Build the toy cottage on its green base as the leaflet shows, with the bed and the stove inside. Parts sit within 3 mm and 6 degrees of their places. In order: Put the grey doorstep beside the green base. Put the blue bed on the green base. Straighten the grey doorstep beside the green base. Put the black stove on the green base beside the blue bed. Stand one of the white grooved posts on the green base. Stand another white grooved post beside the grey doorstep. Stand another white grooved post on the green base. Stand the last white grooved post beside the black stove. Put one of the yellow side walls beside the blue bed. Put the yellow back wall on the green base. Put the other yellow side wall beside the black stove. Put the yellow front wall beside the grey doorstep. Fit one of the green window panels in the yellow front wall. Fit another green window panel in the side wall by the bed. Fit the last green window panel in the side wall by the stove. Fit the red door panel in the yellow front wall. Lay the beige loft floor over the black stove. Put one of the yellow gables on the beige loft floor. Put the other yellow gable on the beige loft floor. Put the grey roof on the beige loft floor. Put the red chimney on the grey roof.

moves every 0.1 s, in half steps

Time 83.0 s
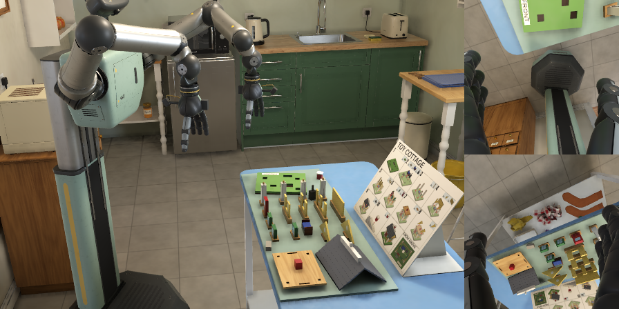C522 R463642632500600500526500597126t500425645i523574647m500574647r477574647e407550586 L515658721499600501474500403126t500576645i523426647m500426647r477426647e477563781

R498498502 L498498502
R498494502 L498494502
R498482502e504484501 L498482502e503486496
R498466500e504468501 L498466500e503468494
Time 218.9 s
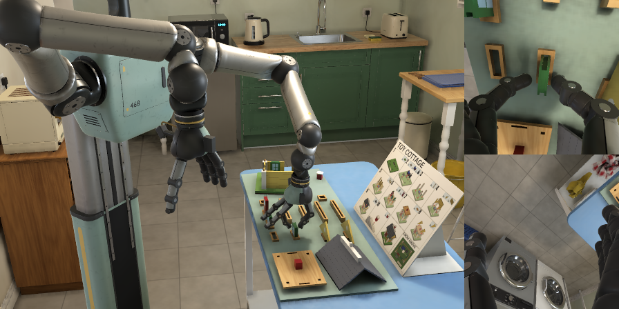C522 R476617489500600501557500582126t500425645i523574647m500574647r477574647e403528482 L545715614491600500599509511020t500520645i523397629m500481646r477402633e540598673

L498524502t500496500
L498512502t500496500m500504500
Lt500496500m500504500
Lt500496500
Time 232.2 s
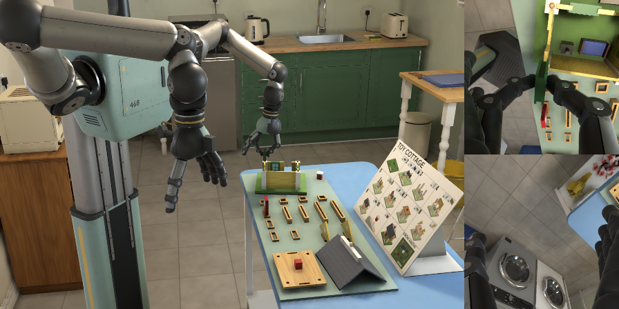C522 R476617489500600501557500582126t500425645i523574647m500574647r477574647e403528482 L526686703486599501599514492005t500512644i523422645m500489646r477422645e484575733

L499536555500504502500
L500532528
L497522508
L496512501
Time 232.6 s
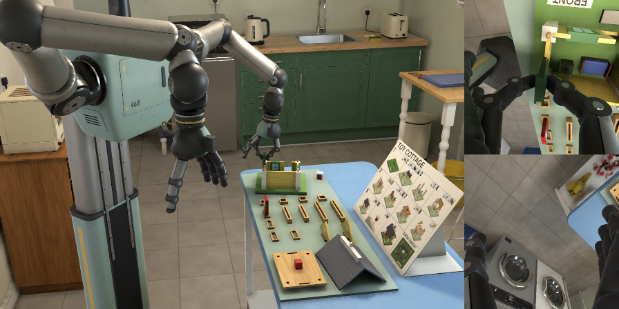C522 R476617489500600501557500582126t500425645i523574647m500574647r477574647e403528482 L526692708484599501598516490005t500512644i523422645m500489646r477422645e485575733

hold
hold
hold
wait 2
L498498498
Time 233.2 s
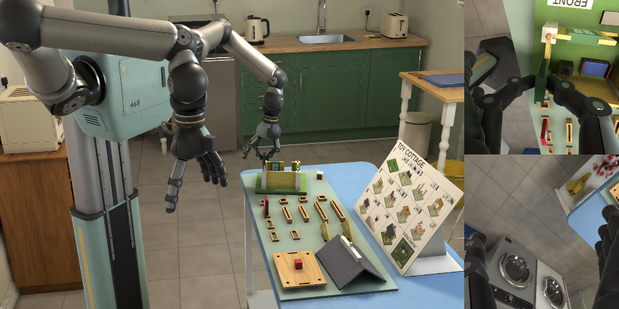C522 R476617489500600501557500582126t500425645i523574647m500574647r477574647e403528482 L526693708485599501598515491005t500512644i523422645m500489646r477422645e485575733

L499498496
hold
hold
hold
L496500499501502496500
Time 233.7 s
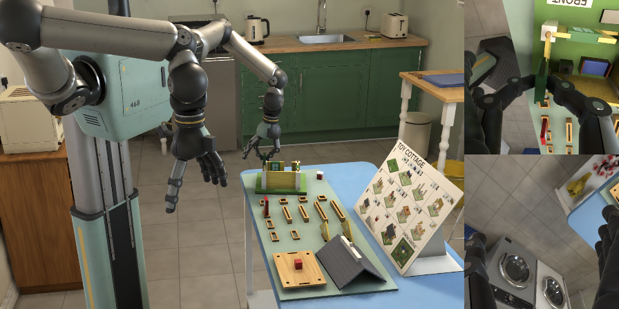C522 R476617489500600501557500582126t500425645i523574647m500574647r477574647e403528482 L526693708485599501598515490005t500512644i523422645m500489646r477422645e486575732

L494504501499500492500
L494506501499500492500e483502505
L496506499e489508504
L498508500e504506499
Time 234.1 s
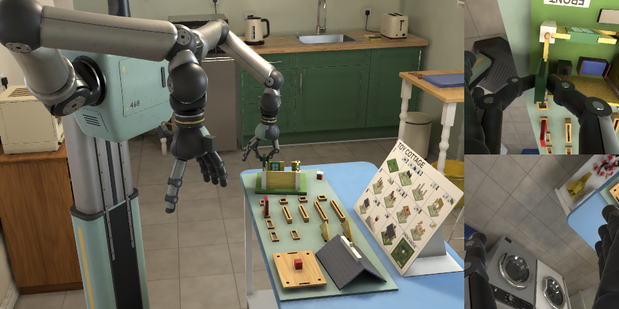C522 R476617489500600501557500582126t500425645i523574647m500574647r477574647e403528482 L525694708489599501599511490005t500512644i523422645m500489646r477422645e483575733

L498510500
L498508500
L498508500
L496508499
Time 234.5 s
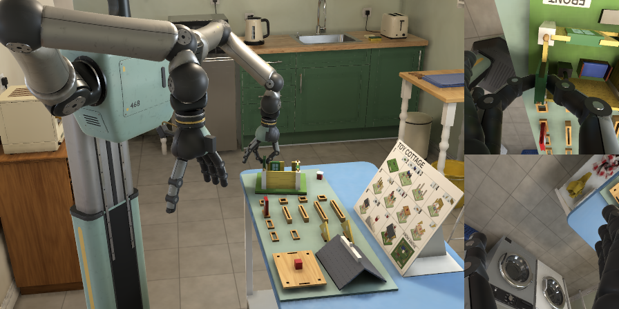C522 R476617489500600501557500582126t500425645i523574647m500574647r477574647e403528482 L526697708489599501599511490005t500512644i523422645m500489646r477422645e484575733

L496508499
L498508500
L498508500
L498508500
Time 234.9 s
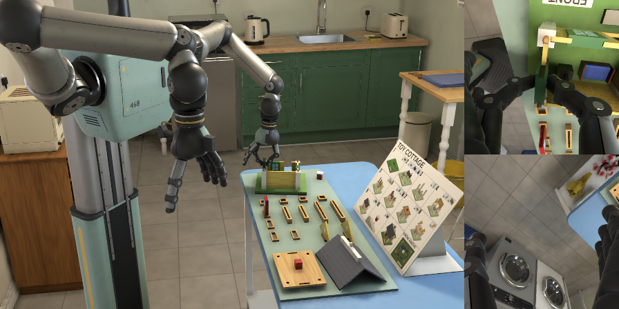C522 R476617489500600501557500582126t500425645i523574647m500574647r477574647e403528482 L525699708489599501599511490005t500512644i523422645m500489646r477422645e486576732

L498508500
L496508499
L496506499
L498506500
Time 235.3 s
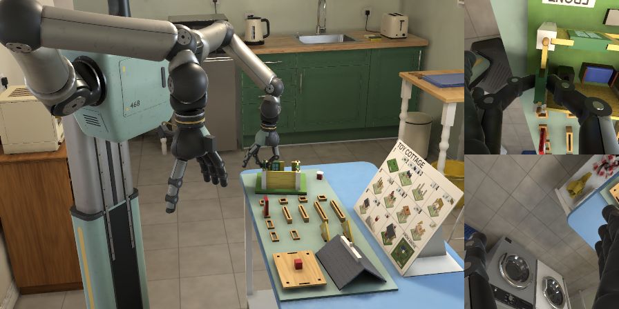C522 R476617489500600501557500582126t500425645i523574647m500574647r477574647e403528482 L525701708489599501599511490005t500512644i523422645m500489646r477422645e487576732

L498508500
L498510500
L496508499
L496508499
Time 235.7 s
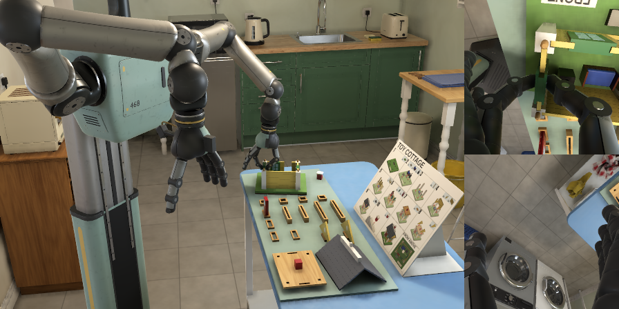C522 R476617489500600501557500582126t500425645i523574647m500574647r477574647e403528482 L525703708489599501599511490005t500512644i523422645m500489646r477422645e489577731

L498508500
L498508500
L498508500
L498504500
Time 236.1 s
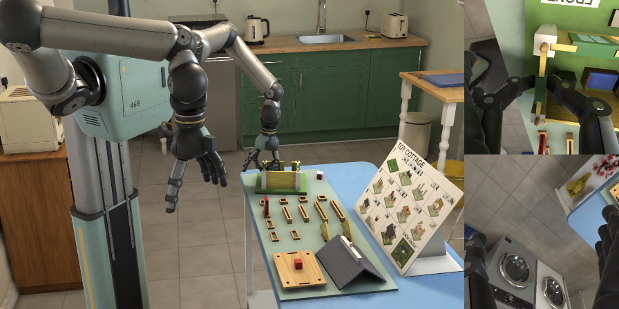C522 R476617489500600501557500582126t500425645i523574647m500574647r477574647e403528482 L525705708489599501599511490005t500512644i523422645m500489646r477422645e490577731

hold
hold
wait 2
L498500500t500494498m500509497
Lt500501500m500501500
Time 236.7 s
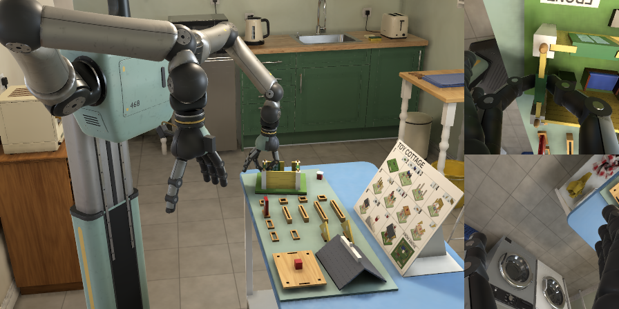C522 R476617489500600501557500582126t500425645i523574647m500574647r477574647e403528482 L525706708489599501599511490005t500512644i523422645m500489646r477422645e491577731

Lm500499500
Lt500501500
L496498499t500501500m500499500
L496492499t500501500
L498482500t500505500i500498499m500495500r500498499
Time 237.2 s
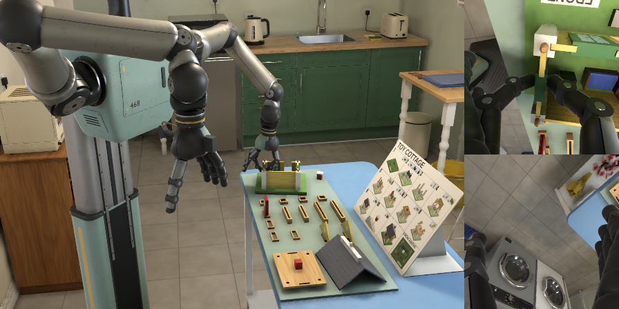C522 R476617489500600501557500582126t500425645i523574647m500574647r477574647e403528482 L525705708489599501599511490010t500515645i523422645m500487646r477422645e490577731

L499468494t500509500i500488493m500491500r500488494e480500509
L495450467500496500500i500483491m500492500r500483491
L494440434500492500500i500484490r500486492
L493446402500490500500i500486490r500488491
